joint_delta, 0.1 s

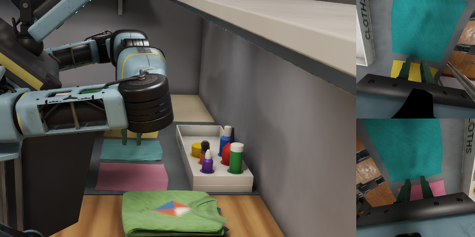R joints 138 27 -85 117 103 -94 12, 423 -70 833, -1 -1 -100, 98 -18 -1, 26. L joints 138 26 -85 112 101 -96 -14, 451 70 839, 0 0 -100, -98 18 0, 25. Torso joints 220. Base. Camera 241 -1248 1239, 24 93 -28, 97 -24 5

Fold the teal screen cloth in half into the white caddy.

R496501498505495503503500 L494499497505493505505500 B500500500
